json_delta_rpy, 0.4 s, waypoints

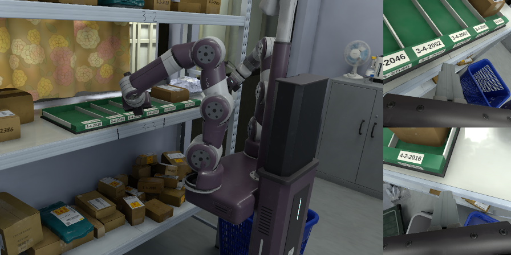R 386 -314 581, 54 35 -77, 42 -90 -11, 0. L 397 156 587, 50 -65 -57, -69 -70 20, 0. Base. Camera -564 1039 956, 60 -74 -31, -76 -64 7

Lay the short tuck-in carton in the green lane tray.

{"right": {"position": {"x": -52.4, "y": -8.0, "z": -33.1}, "rotation": {"roll": -4.4, "pitch": -4.6, "yaw": 5.9}}, "left": {"position": {"x": -28.1, "y": 77.3, "z": -84.6}, "rotation": {"roll": 8.9, "pitch": -8.4, "yaw": -6.4}}}
